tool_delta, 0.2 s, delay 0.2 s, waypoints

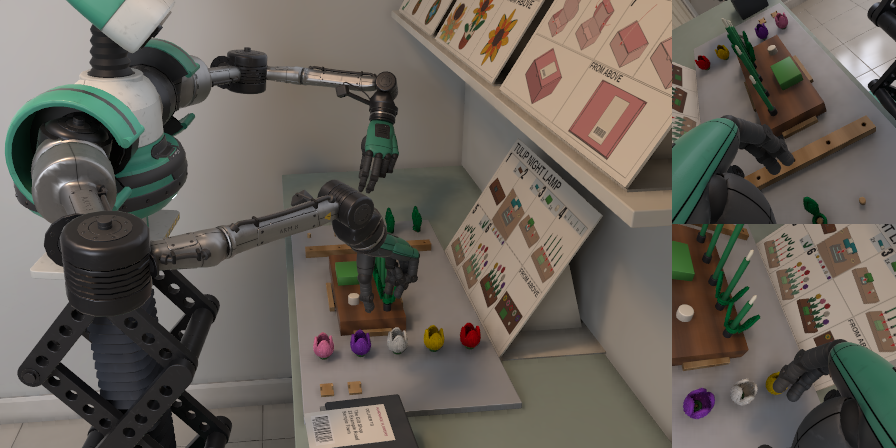R 59 568 998, 0 100 0, 65 0 76, 47, tips 15 16 125, 24 77 125, 6 78 126, -10 40 66, -21 39 59. L 50 572 1537, -26 96 6, -7 -8 99, 54, tips 15 -12 125, 24 -81 126, 7 -81 126, -10 -40 66, -22 -39 60. Base. Camera 723, -1 40 91, 100 2 0

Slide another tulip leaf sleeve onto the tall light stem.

R500499500500500500501t501500500i500500500m500501500r500500500l500501499 L485500558499500501501t500500500i500500500r500500499l500500500 B500500500
